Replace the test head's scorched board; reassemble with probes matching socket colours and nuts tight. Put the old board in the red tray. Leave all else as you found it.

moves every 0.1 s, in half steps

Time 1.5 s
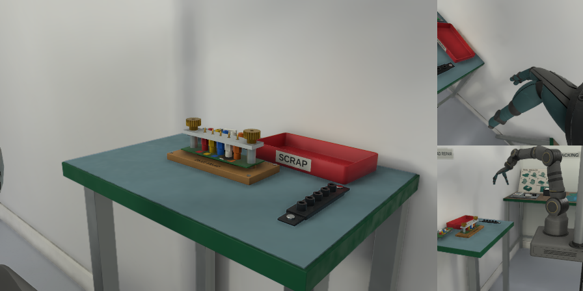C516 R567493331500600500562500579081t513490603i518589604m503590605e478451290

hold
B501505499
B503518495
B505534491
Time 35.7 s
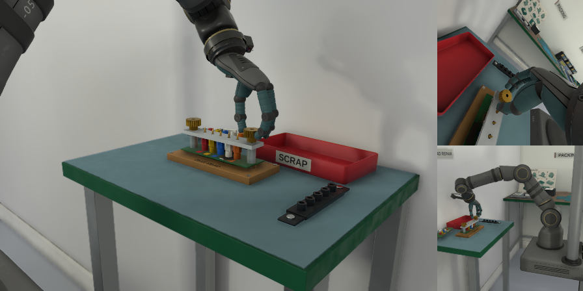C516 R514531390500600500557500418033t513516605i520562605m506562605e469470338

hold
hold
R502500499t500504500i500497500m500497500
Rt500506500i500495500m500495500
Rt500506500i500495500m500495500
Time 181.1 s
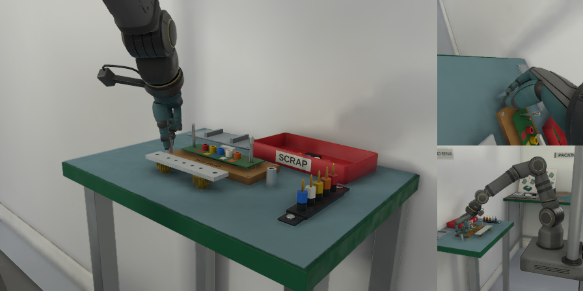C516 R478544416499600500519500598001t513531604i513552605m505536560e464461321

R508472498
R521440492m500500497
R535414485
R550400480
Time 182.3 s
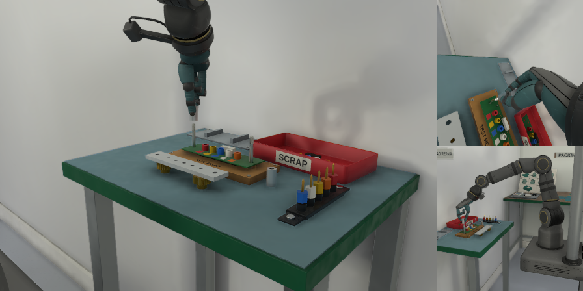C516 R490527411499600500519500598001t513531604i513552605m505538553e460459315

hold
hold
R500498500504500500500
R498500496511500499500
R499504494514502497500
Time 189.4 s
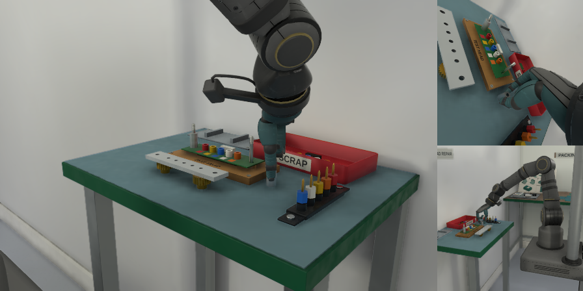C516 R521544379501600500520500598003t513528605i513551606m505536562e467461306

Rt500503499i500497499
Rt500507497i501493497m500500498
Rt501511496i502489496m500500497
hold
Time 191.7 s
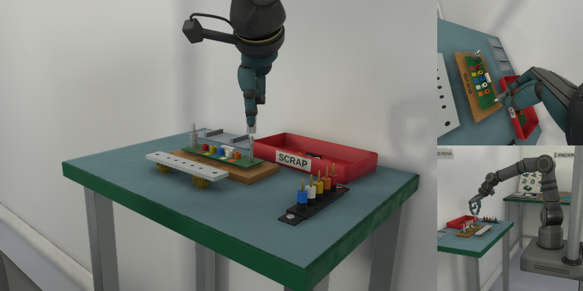C516 R514527390500600500520500598002t513529604i513550605m505538553e459459310

R503506496
R503506496
R502508499
R501508502
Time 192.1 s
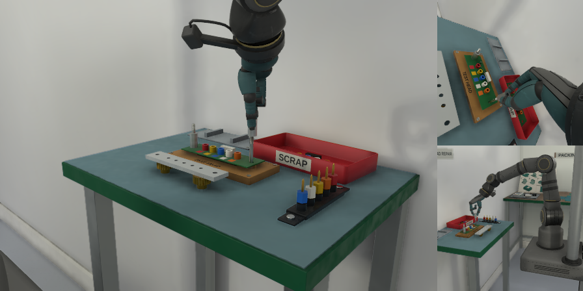C516 R514528390502600502520498598002t513529604i513550605m505538553e458459310

R501510502
R500510500
R502512499
R502512499
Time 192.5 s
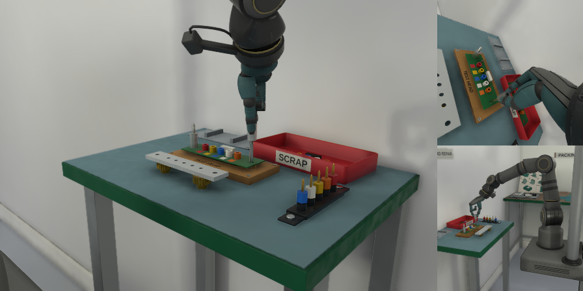C516 R514530390502600502520498598002t513529604i513550605m505538553e459459310

R500514500
R500512500
R500512500
R502512499
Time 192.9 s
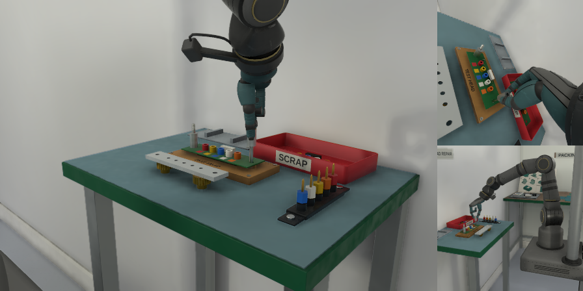C516 R514532390502600502520498598002t513529604i513550605m505538553e460459310

R502514499
R502514499
R501512502
R501512502
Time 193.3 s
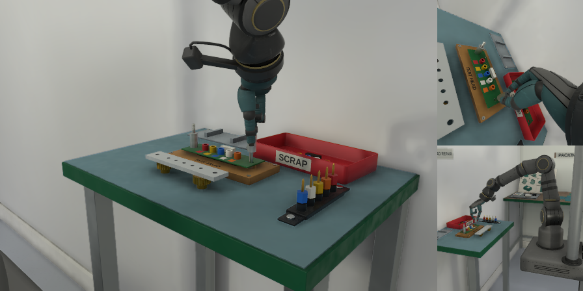C516 R514534390502600502520498598002t513529604i513550605m505538553e462459309

R500512500
R500514500
R500514500
R500512500
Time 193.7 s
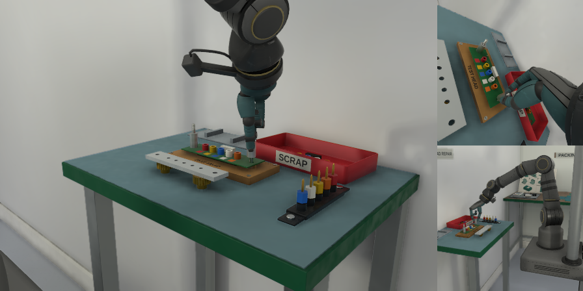C516 R514537390502600502520498598002t513529604i513550605m505538553e463460309

R502512499
R502512499
hold
hold
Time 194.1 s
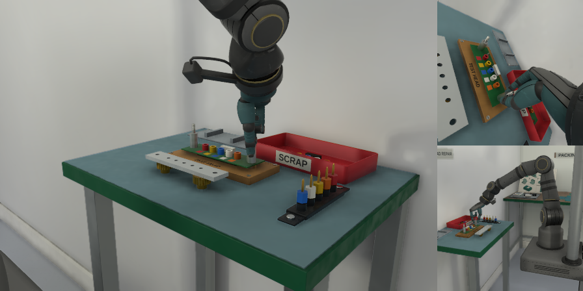C516 R514539390502600502520498598002t513529604i513550605m505538553e465460309

hold
hold
Rt500511496m500500499
Rt500506498i501495498
R500502500t501500500i500499500m500500501
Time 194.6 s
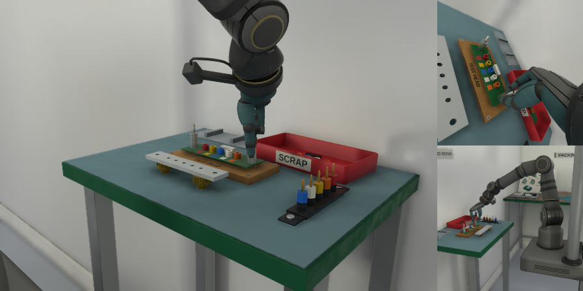C516 R514539390502600502520498598002t513529604i513550605m505538553e465460309

Rt501499500i500501500m500500501
Rt500498500i500501500
R501492502t500498500i500502500
R501478502t500497500i500503500
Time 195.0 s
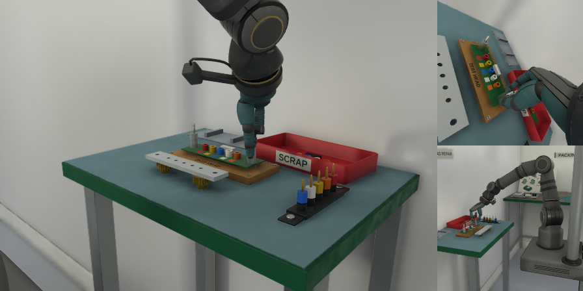C516 R514539390502600502520498598006t513526605i513552605m505538554e465460309

R503456501t500495500i500505500m500500502
R502434499m500501503
R505428488500496500500m500500504
R510440475500488500500m500500504
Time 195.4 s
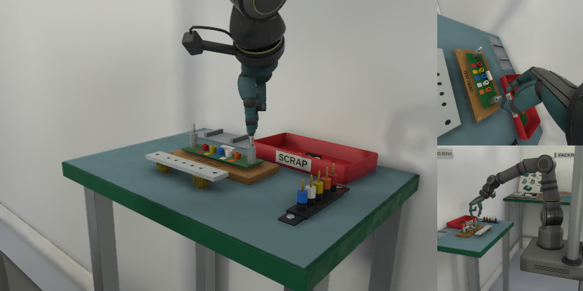C516 R514528389502600502519498598013t513522605i513557605m506538557e459459310

R520464450498478501500m500498504
R531488424499466503500m500499504
R537504403499458503500
R542510392498454501500
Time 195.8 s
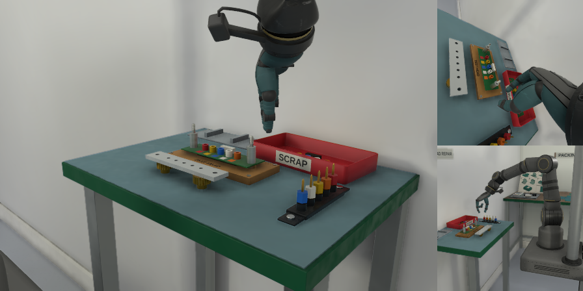C516 R519526377501600502499498600012t513522605i513557605m506536561e459459308

R541512390498454501500m500500501e549512460
R540516393496454502500
R536526406498460501500
R528542430498470501500
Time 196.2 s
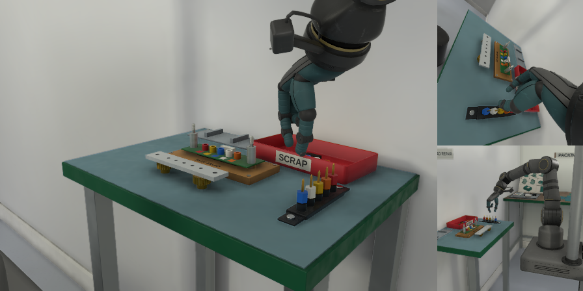C516 R526529359500600501474499597012t513522605i513557605m506536562e467461301

R516556456498480501500
R508566480
R504562494
R500550500
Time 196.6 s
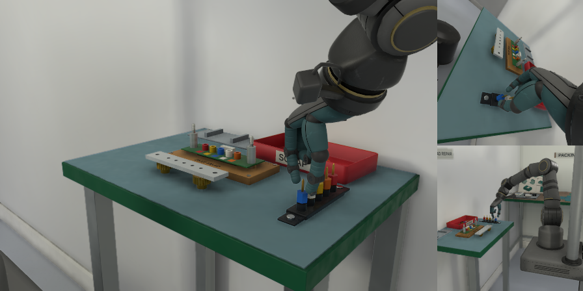C516 R527540355500600501468499595012t513522605i513557605m506536562e474464297

R500530500
hold
R500504500
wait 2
Rt500505500i500495500
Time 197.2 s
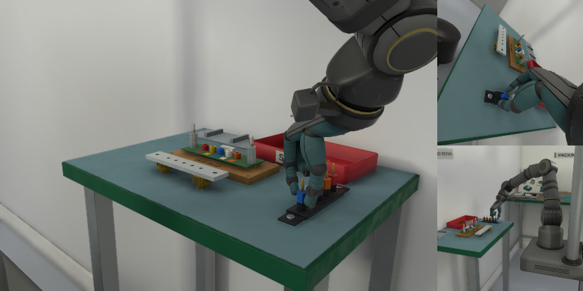C516 R527542355500600500468500595012t513522605i513557605m506536562e475465297

hold
Rt500505500i500494500
Rt499505500i500494500
Rt499505500i500494500
